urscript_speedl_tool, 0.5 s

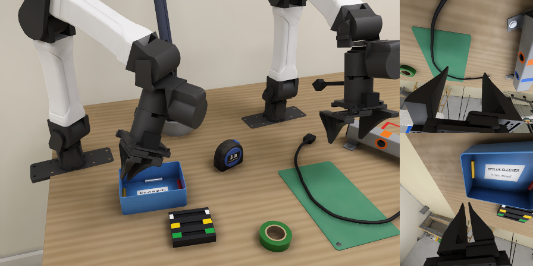R -150 462 562, -30 87 -39, 87 42 26, 10. L 338 456 692, 9 94 -32, 98 -2 21, 75. Camera 555, 0 54 84, 100 0 0

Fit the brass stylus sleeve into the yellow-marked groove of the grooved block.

speedl(in_tool([0.023, 0.031, -0.001, 0.17, 0.07, 0.11]), a=5) # right
rq_move(220) # right
speedl(in_tool([0.000, 0.000, 0.000, 0.00, 0.00, 0.00]), a=5) # left
rq_move(0) # left
